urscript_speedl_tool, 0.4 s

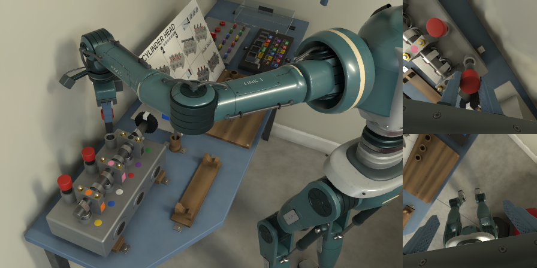R 442 526 1090, 0 100 0, 88 0 47, 110. L -195 726 764, 0 100 0, -30 0 95, 30. Base. Camera 942, 5 72 69, 100 -7 0

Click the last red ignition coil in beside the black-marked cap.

speedl(in_tool([0.000, 0.000, 0.000, 0.00, 0.00, 0.00]), a=5) # right
rq_move(0) # right
speedl(in_tool([0.001, -0.003, 0.058, 0.00, 0.00, 0.00]), a=5) # left
rq_move(255) # left
set_base([0.000, 0.000, 0.000])
